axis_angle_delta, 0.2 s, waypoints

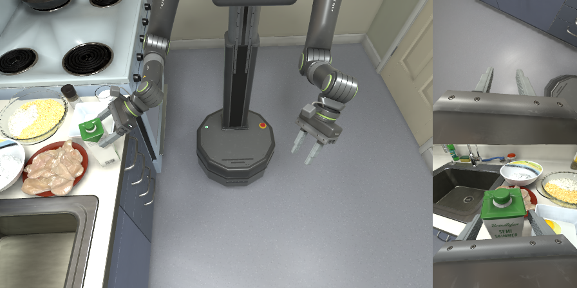R 485 -517 146, 37 -83 -42, -91 -41 0, 90. L 620 100 195, 42 -31 -85, -84 -48 -24, 44. Camera 1013 -157 869, -54 2 -84, 3 100 0

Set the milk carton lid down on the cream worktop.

right position: -0.3 0.6 3.9; rotation: 0.90 0.43 0.00 8.4
left position: 0.0 -0.1 0.0
